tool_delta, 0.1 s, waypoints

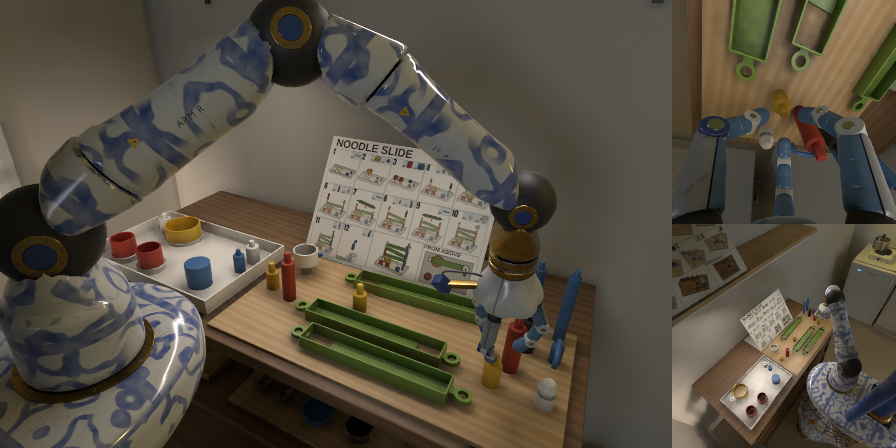R 248 456 517, 10 99 14, 64 -17 75, 39, tips 0 -27 147, 24 14 147, -24 14 147. Base. Camera 554, 0 44 90, 100 0 0

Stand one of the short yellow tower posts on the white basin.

R501505501499499500500t500500500i500500500m500500500 B500500500
